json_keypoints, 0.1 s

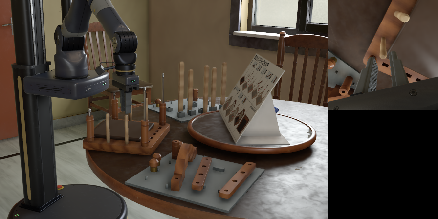R 517 -326 155, 0 -1 -100, -81 58 0, 22. Base. Camera 1184 -1518 535, -39 88 -27, 91 40 1
{"arm": {"points": [517.5, -325.6, 274.7, 534.3, -338.2, 154.8, 500.6, -314.1, 154.6]}, "base": [0.0, 0.0, 0.000]}

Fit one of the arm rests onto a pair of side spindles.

{"arm": {"points": [517.7, -325.6, 299.9, 534.8, -338.1, 180.0, 501.0, -314.0, 179.8]}, "base": [-0.1, -0.2, 0.000]}
